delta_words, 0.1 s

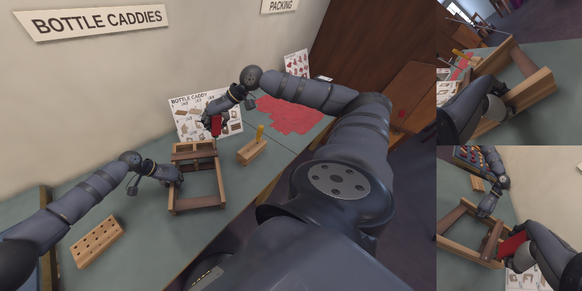R -9 378 449, -4 100 7, -100 -3 -6, 36, tips 6 22 123, 21 71 125, 4 74 126, -13 77 121, -28 88 110. L -198 598 311, -1 100 5, -99 0 -14, 13, tips 16 -32 124, 21 -60 126, 4 -60 126, -12 -60 121, -28 -59 110. Base. Head -40 47. Camera 672, 0 73 68, 100 0 0

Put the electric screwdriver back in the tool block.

R right 0 tipaway 0 close 15t504533489i499481494m501488496r501496499l500501500 L away 1 tipaway 0 close 13t503482494i499508497m500504498r500502499l500502500 B500500500
